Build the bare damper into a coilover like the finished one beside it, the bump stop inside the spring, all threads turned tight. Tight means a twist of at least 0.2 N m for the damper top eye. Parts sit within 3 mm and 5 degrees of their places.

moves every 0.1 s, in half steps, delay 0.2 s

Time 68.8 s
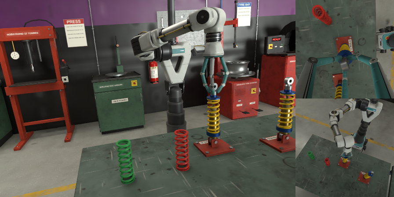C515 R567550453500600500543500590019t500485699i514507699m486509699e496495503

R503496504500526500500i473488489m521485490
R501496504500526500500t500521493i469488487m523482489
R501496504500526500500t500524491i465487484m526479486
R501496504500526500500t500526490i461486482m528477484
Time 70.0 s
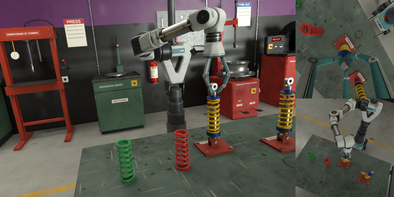C515 R567550453500600500578500562018t500485698i516503699m489511698e496495503

R503496504500526500500t501526490i457497482m523468484
R503496504500520500500
Rt501525490i456499482m523466483
hold
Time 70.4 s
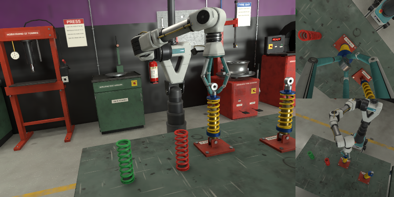C515 R567550453500600500587500548018t500486698i515503699m489512698e496495503

Rt501526490i456500482m522465483
hold
Rt501519493i466495487m521476488
Rt500507498i489499497m506491497
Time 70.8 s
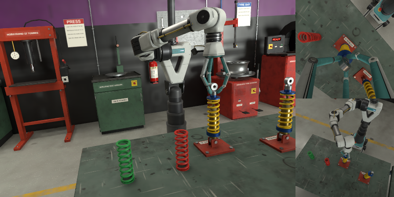C515 R567550453500600500589500546018t500485698i515503699m489511698e496495503

Rt500499500i501500500m499500500
Rt500499500i501501500m498500500
Rt500499500i501502500m498500500
Rt500499500i501503500m498501500
Rt500495500i505506500m494502500
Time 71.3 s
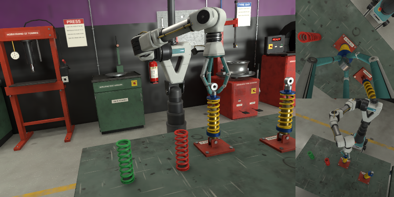C515 R568549453500600500589500546023t500483699i518502699m488513699e496495503

Rt500487500i509511500m489503501
Ri507509500m490502501
Rt500494501i503506500
R500494502m497500500
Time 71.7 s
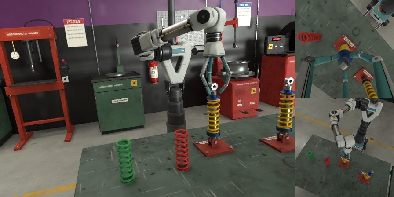C515 R568549453500600500589500546034t500477699i523509699m482515699e496495503

R501472504
R501446504t500497500i502502500m496501500
R503422504t500492500i507504500m492504500
R503410504t500489500i510506500m490505500
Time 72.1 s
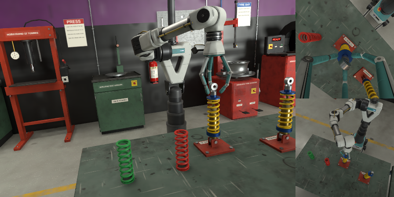C515 R568547453500600500589500546046t500471700i526515699m475515699e496495503

R503406504m492504500
R501404504e520438516
R501404504e520430520
R501404504e523428524
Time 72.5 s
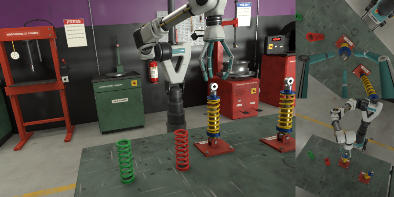C515 R568532453500600500589500546068t500460700i535520699m465520699e499487504

R501410504e529440521
R501422504
R501448504
hold
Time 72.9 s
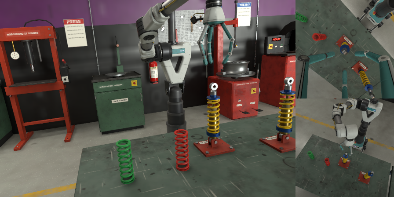C515 R568516453500600500589500546069t500459700i536521699m464521699e503475508

hold
hold
hold
hold
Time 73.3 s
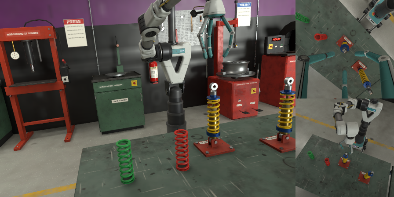C515 R568512453500600500589500546069t500459700i536521699m464521699e506471509

hold
hold
hold
hold
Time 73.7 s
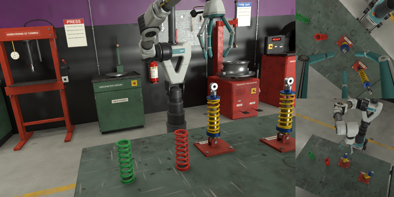C515 R568512453500600500589500546069t500459700i536521699m464521699e506471509

hold
hold
hold
hold
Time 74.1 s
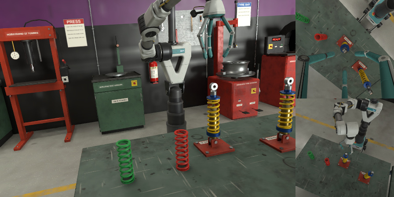C515 R568512453500600500589500546069t500459700i536521699m464521699e506471509

done
